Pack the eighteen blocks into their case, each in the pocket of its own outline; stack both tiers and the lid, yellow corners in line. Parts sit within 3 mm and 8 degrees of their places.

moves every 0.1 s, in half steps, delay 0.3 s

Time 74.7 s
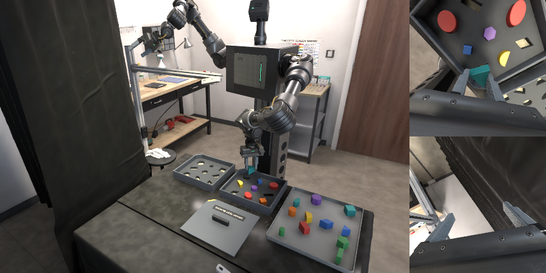C526 R401540612414550507469459414110e469480660 L551681528500600500401500484038e566589473

L500514498
L500506500
hold
hold
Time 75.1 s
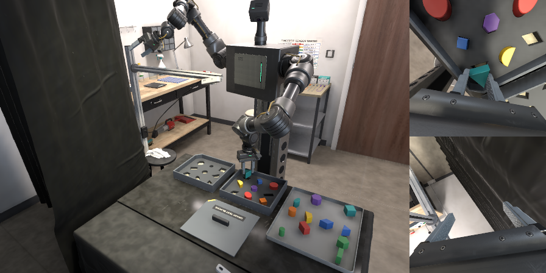C526 R402539612414550507469459414110e469480660 L549689530500600500402500481038e565595476

hold
L500506500500498500500
L498514500500496500500
L498518500
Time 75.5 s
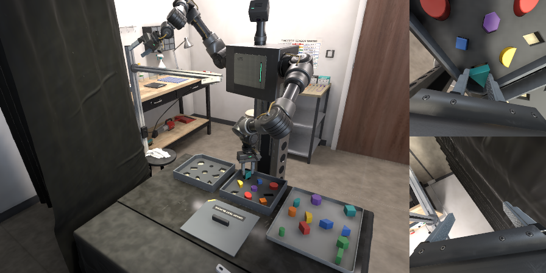C526 R401539612414550507469459414110e469480660 L549690530500600500402500482038e566595476

L500518500
L500520498
L500522500
L500514500
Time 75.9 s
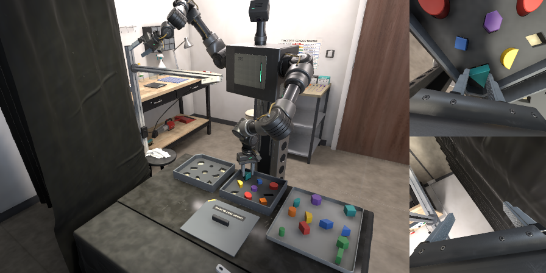C526 R401539612414550507469459414110e469480660 L549692530500600500402500480038e566597477

L500506500
hold
hold
L500500500500500500510
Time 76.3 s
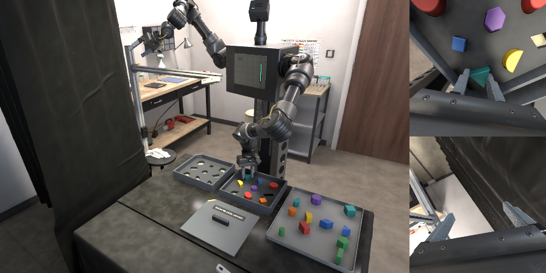C526 R401539612414550507469459414110e469480660 L549696530500600500402500480038e568600477

hold
hold
hold
hold
hold
